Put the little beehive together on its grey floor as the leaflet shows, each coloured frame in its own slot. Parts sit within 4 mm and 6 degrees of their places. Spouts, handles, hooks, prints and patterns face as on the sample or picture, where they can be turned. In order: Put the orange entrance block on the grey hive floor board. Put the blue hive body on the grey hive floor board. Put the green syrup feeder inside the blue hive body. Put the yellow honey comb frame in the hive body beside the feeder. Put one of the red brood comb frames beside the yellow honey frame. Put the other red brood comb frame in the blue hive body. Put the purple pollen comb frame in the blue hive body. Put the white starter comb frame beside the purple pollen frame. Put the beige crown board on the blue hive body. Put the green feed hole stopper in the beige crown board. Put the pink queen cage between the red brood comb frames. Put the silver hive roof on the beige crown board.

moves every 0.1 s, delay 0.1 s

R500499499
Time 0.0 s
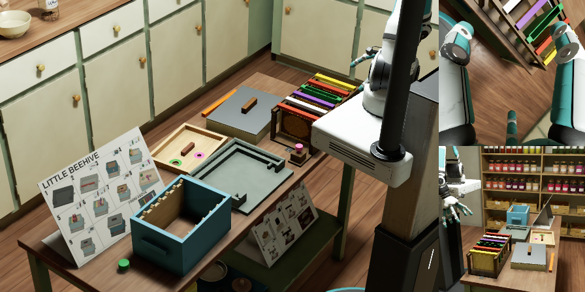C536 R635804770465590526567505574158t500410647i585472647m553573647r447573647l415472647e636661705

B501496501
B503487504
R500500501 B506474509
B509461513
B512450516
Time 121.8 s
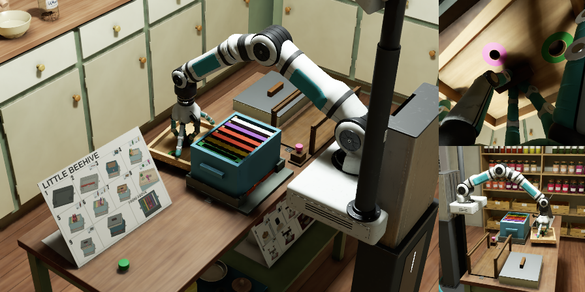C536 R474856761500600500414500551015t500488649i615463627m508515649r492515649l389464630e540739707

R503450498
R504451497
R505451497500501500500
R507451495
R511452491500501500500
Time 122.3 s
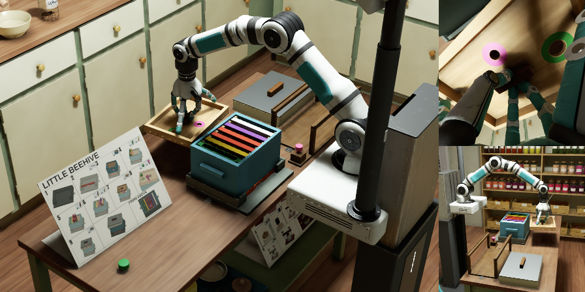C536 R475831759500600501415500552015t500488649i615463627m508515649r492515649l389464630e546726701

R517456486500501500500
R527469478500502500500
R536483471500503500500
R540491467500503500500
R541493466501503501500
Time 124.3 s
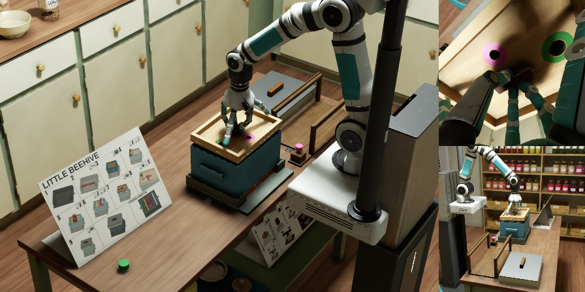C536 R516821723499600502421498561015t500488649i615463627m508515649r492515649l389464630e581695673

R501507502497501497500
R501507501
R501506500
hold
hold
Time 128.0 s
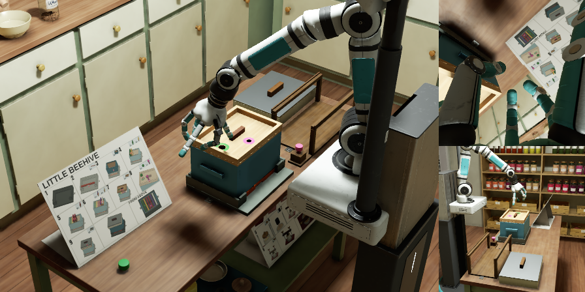C536 R483807682460592505433467567041t500471646i612464630m516523647r484523647l387464629e591692660

R467504457499502503500
R467504457499501501500
R467504458498501498500i500500499
R467504458498502495500
R467503458498502493500
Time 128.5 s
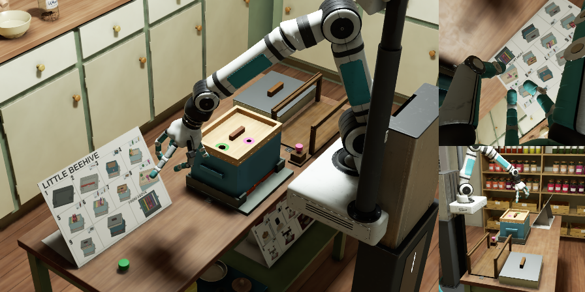C536 R464809659460591505436468570041t500471646i612464630m516523647r484523647l387464629e577695658

R467503458498502491500i503499497
R467505458498501489500i504499496
R468508459498501487500i504499496
R469514461498502487500i502499498
R471522464498502489500
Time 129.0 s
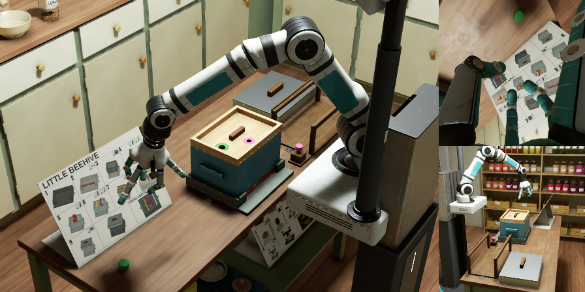C536 R446813637479598503433484573041t500471646i610464632m516523647r484523647l387464629e553706650

R475529469498501490500
R479535474498501492500i503499497
R484540479498501494500
R488544483499501495500
R491545488499501497500
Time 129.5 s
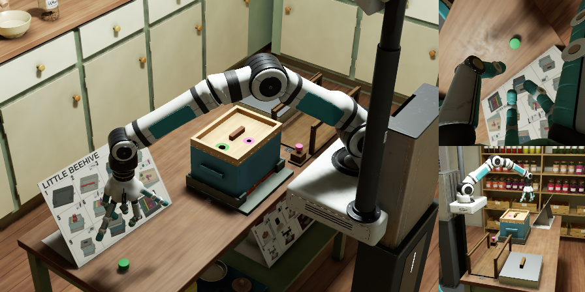C536 R435832622496600501434497575041t500471646i611464631m516523647r484523647l387464629e531727642

R494547491499500498500
R496545494500500499500
R498542497
R500533499500500500500
R501523500
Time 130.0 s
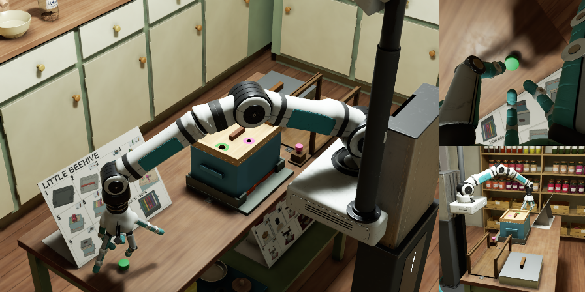C536 R432856618500600501434500575041t500471646i611464631m516523647r484523647l387464629e521746639

R501512500
hold
hold
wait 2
R501503500
R501507500
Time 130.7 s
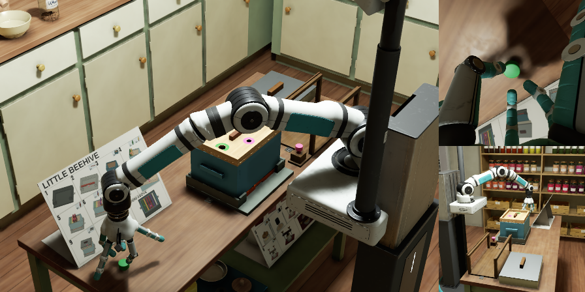C536 R431861618500600501434500575041t500471646i611464631m516523647r484523647l387464629e520750639

R502512500
R502513500499501501500
R502512500
R501509501500500500500
R501505500
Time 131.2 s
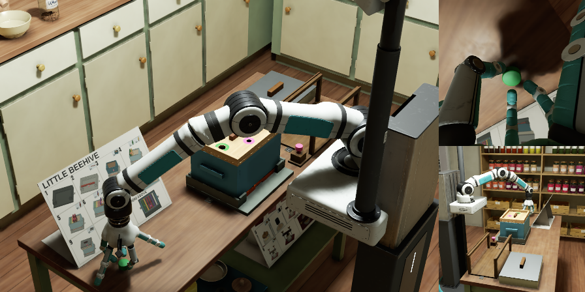C536 R432867618500600500435500576041t500471646i611464631m516523647r484523647l387464629e518753638

hold
hold
hold
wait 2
R502498501
hold
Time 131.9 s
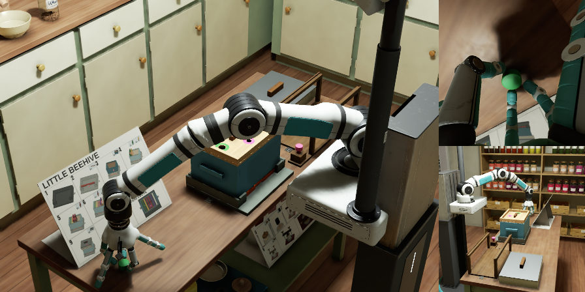C536 R432868618500600500434500576041t500471646i611464631m516523647r484523647l387464629e518755638

hold
R501498500
hold
Rt500501500m499498500r501498500
Rt500505500m497496500r503496500
Rm497496500r503496500
Rt500505500m497496500r503496500
Rt500505500m497496500r503496500
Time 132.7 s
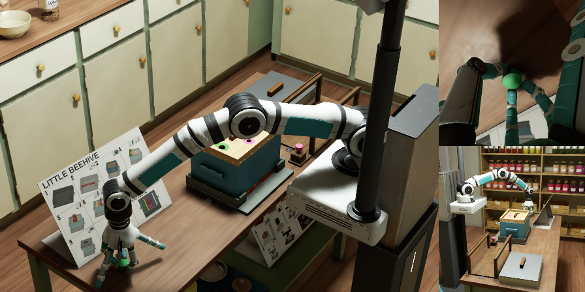C536 R432868618500600500434500576034t500475647i611464631m514520647r485520647l387464629e518754638

Rt500502499i502500498m498498499r502498499
Rt500511495i499500500m494491495r506492495l502500502
Rt500517490i496501503m490486491r509487491l506501505
R501498500t500518490i494502505m490486491l508502507
R501493500t500518490i495502504m490486491r509487492
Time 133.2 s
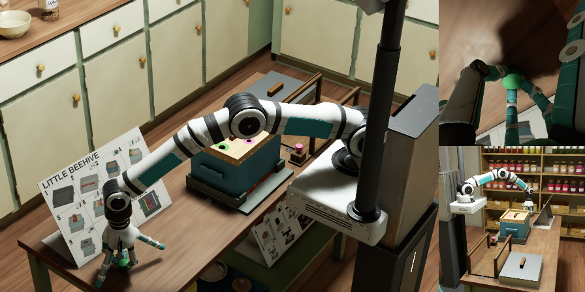C536 R432868618500600500434500576026t500479646i607465634m512517646r488517646l389464631e518754638

R502486501t500515492i497501503m492488493r508489494l506502505
R502474502i498501501l506502505
R503465502500500501500m492487492
R505456504500500502500i498501501
R508453508500500503500i495502503l502501501
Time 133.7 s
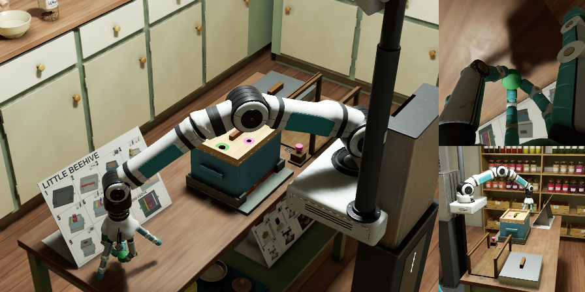C536 R432859619499600500434500576025t500479646i600468640m512517646r488516646l399467639e520747639

R511453513500500504500i494502504m492488493r508490494
R515455517500500506500
R520458522501500508500
R524462527501500510500t500514493r507490494
R527468532500500512500
